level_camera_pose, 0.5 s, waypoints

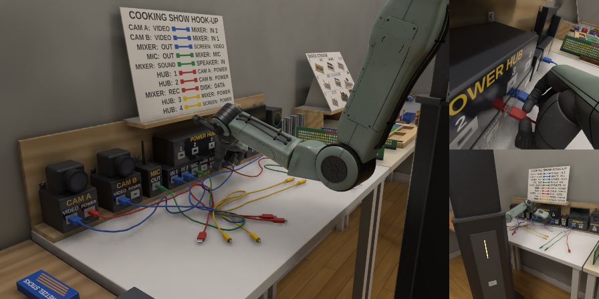R -17 386 1148, -32 91 26, 52 -6 85, 2, tips 19 42 129, 24 72 132, 8 54 75, -14 52 67. Base. Camera 426, 0 27 96, 100 1 0
R496596537468591526552494585002t500500500i500500500m500500500r500500500 B500500500

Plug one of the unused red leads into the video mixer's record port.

R493596539468591526551493586000t507525486i505476484m500500501
